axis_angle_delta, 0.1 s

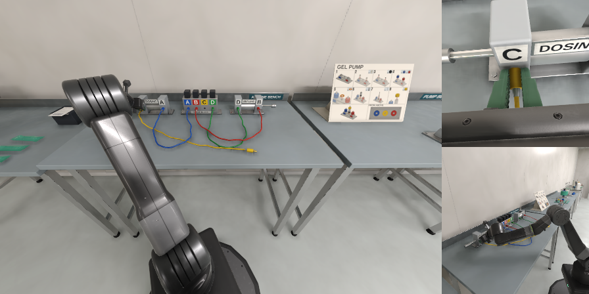R 828 9 49, 70 -34 -63, -44 -90 0, 14. Base. Camera -91 -38 416, 69 -35 -63, -45 -89 0

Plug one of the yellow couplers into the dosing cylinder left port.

position: -0.2 0.0 -0.1; rotation: -0.10 0.40 -0.91 0.4; gripper: 0.0
base: 0.0 0.0 0.0
